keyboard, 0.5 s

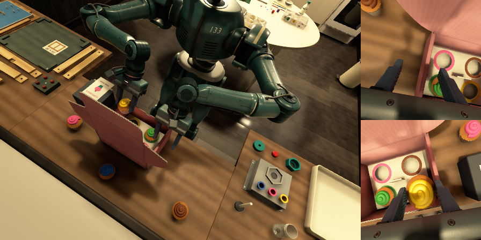R -117 571 387, -22 90 -36, -85 0 52, 50. L 38 583 258, -22 89 -40, -87 0 48, 64. Base. Camera 715, 14 85 51, 99 -16 0

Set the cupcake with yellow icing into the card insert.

R> d17 f5 s9 x1 L> d48 f4 s100 k3 q1 j2 z2
